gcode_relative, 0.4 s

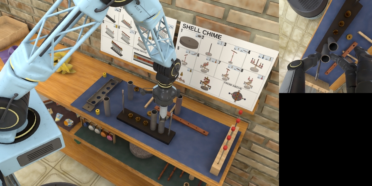R 635 -100 154, -1 -3 -100, 61 79 -3, 24, tips 0 -25 175, 30 97 176, 0 22 177, -30 99 175. Camera 79 -702 1078, 42 58 -70, 82 -57 1

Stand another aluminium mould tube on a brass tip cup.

G91 G1 X0.1 Y-0.1 Z-6.9 A0.0 B0.0 C0.0 S8.9
